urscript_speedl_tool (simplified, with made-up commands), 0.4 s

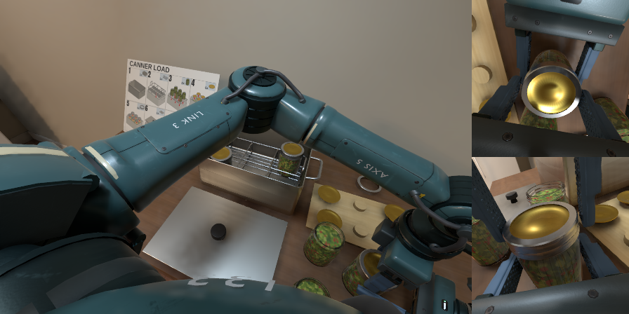R 278 462 134, -75 26 61, 63 0 78, 68. L 278 417 134, 0 100 0, -68 0 -74, 74. Base. Head 33 43. Camera 518, 0 68 73, 100 0 0

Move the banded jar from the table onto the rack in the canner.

right: speedl(in_tool([0.000, 0.000, 0.000, 0.00, 0.00, 0.00]), a=5)
right: rq_move(139)
left: speedl(in_tool([0.001, 0.001, 0.000, 0.02, 0.00, 0.03]), a=5)
left: rq_move(104)
set_base([0.000, 0.000, 0.000])
set_head([0.00, 0.00])
